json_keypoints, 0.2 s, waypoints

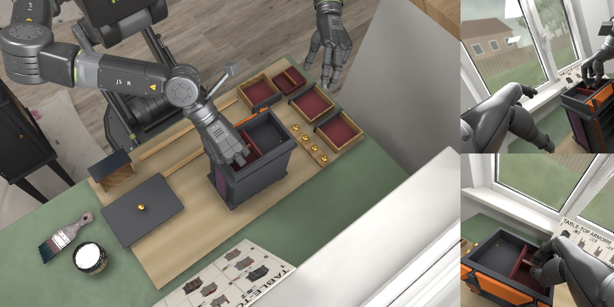R 651 -59 1027, 6 24 -97, 100 -6 5, 1, tips 16 38 124, 24 54 125, 6 54 125, -10 43 57, -21 40 52. L 619 197 1087, 35 -50 -79, -80 28 -53, 96, tips 15 12 123, 23 -106 124, 6 -104 126, -10 -40 66, -21 -39 59. Base. Camera 967 -325 1887, -34 26 -90, 59 81 1
{"right": {"points": [643.9, -88.4, 1143.2, 640.6, -58.5, 1026.5, 662.0, -59.7, 1027.6], "thumb": [15.6, 37.6, 123.9], "index": [24.0, 54.1, 125.3], "middle": [6.0, 54.1, 125.4], "ring": [-10.2, 42.9, 56.5], "little": [-21.0, 39.8, 52.3]}, "left": {"points": [576.7, 257.1, 1181.9, 572.4, 213.5, 1056.0, 665.0, 180.7, 1117.6], "thumb": [14.9, 12.3, 123.0], "index": [23.4, -105.7, 124.3], "middle": [5.8, -104.3, 125.6], "ring": [-10.3, -39.8, 65.9], "little": [-21.4, -39.2, 59.3]}, "base": [0.0, 0.0, 0.000]}

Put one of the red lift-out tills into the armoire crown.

{"right": {"points": [644.0, -88.2, 1141.4, 641.2, -58.5, 1024.7, 661.1, -59.6, 1025.7], "thumb": [15.6, 40.6, 122.9], "index": [24.0, 53.1, 124.3], "middle": [6.0, 53.1, 124.4], "ring": [-10.4, 43.1, 56.0], "little": [-21.0, 39.8, 53.3]}, "left": {"points": [569.0, 265.1, 1177.8, 565.9, 223.7, 1052.8, 651.7, 188.5, 1109.5], "thumb": [14.9, 3.3, 124.0], "index": [23.4, -94.7, 125.3], "middle": [5.8, -95.3, 124.6], "ring": [-10.4, -39.8, 66.0], "little": [-21.1, -39.4, 59.3]}}
